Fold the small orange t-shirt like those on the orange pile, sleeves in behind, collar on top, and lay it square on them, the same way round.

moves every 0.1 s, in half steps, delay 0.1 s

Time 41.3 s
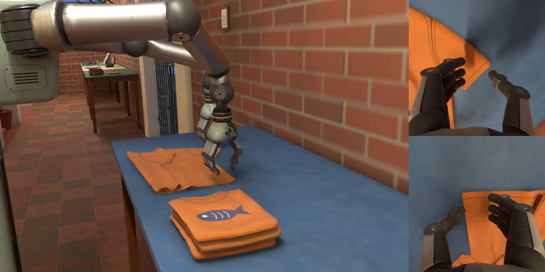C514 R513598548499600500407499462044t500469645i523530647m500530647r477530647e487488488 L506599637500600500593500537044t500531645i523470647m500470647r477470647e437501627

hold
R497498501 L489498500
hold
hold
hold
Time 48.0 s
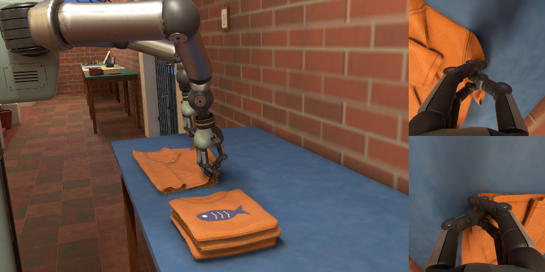C514 R507600546517598507409518463000t500505637i523493639m500516648r477495641e487489479 L491592631517598507591482536000t500494638i523508639m500483649r477507640e418494656

R489490496506500483500 L457478484506500485500
R491492496506500483500t500515490 L457480484505500487500t500486490
R491492495506500485500 L459484485506500489500
R491494496505500487500i500499500e500496496 L463488486505500491500t500485490
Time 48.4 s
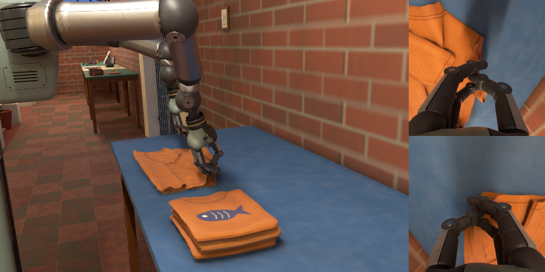C514 R505598545530595512412532465000t500506637i523493639m500516649r477493640e486488474 L482587628527596511589471536000t500494637i523509639m500483650r477508639e410492664

R493496497504500491500m500473489r500498499 L470490489503500493500i500501500
R493496497503500493500 L476494489502500494500m500530487r500502499
Rt500515490i500499500r500498499 L485498494t500485489r500503499
Rm500472488r500498499 Li500501500m500531487
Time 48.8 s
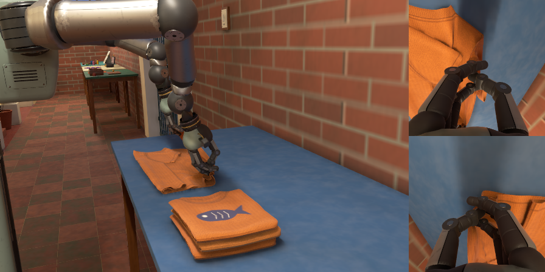C514 R504597545536592514415539465000t500507638i523492639m500517649r477492640e486488473 L476585625532594513587466535000t500493638i523510639m500482650r477509639e407491666

Ri500499500
Rt500515489i500498500m500471488r500498500 Lt500484489
Li500501499m500532486r500502499
Rt500516488i500498499m500470487 Li500502499
Rt500517488i500498499m500469487r500498499 L501498498t500483488m500533486r500503499
